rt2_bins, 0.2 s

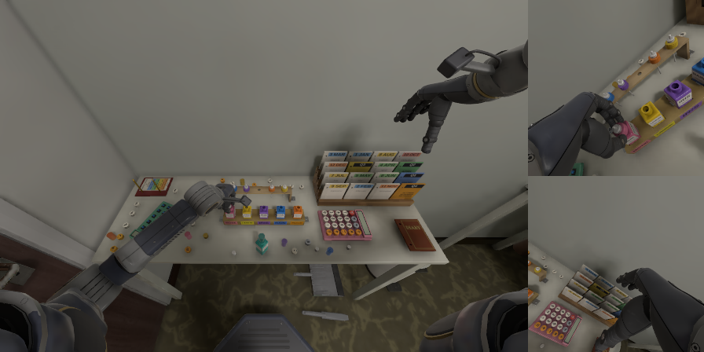R 484 -342 435, 0 0 -100, 100 0 0, 96, tips 15 -12 123, 21 106 124, 4 106 125, -13 107 122, -28 104 102. L 500 128 95, 0 1 -100, -100 9 0, 18, tips 16 -29 124, 24 -62 125, 6 -63 125, -10 -40 60, -21 -40 54. Base. Head 0 48. Camera 112 -1 694, 67 0 -74, 0 -100 0

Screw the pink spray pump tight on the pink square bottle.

0 128 128 128 128 128 128 0 128 128 128 128 128 128 128 128 128 128 128 128 128 128 128 128 129 128 128 128 52 246 127 129 128 128 128 128 128 128 128 128 127 127 128 127 127 128 128 128 128 128
